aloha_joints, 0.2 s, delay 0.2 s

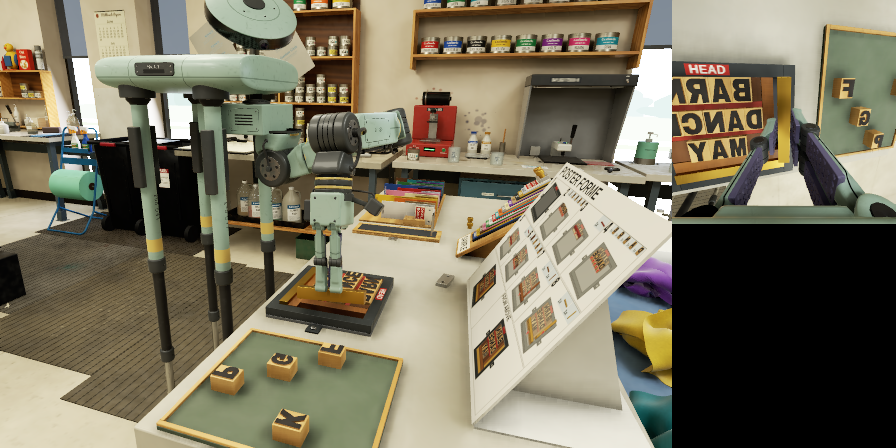R joints 7 109 88 92 77 78 -100, 550 -492 70, 7 -23 -97, -1 -97 23, 16. Torso joints 619. Base. Camera 750 -1104 365, -29 91 -29, 95 31 2
[0.120, 1.907, 1.542, 1.606, 1.339, 1.369, -1.738, 0.13, 0.619, 0.000, 0.000, 0.000]

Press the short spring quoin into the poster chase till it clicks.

[0.125, 1.887, 1.564, 1.608, 1.351, 1.353, -1.740, 0.06, 0.619, 0.000, 0.000, 0.000]
